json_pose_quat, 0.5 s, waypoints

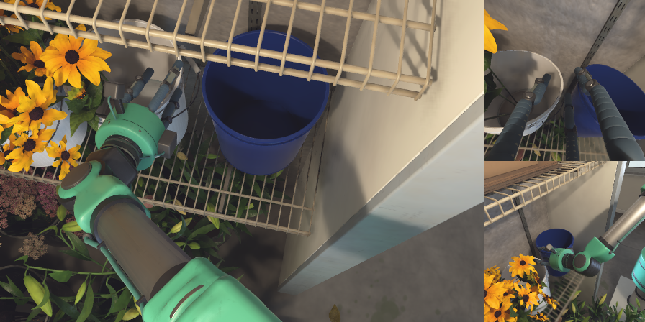R 585 -632 306, -6 -91 -41, -52 -32 79, 61. Camera 363 -232 1065, 6 -33 -94, -98 -20 1
{"arm": {"position": [0.585, -0.632, 0.306], "rotation": [0.531, 0.802, -0.244, 0.125], "gripper": 0.061}}

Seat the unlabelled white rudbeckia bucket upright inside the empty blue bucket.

{"arm": {"position": [0.576, -0.669, 0.246], "rotation": [0.530, 0.794, -0.267, 0.129], "gripper": 0.053}}
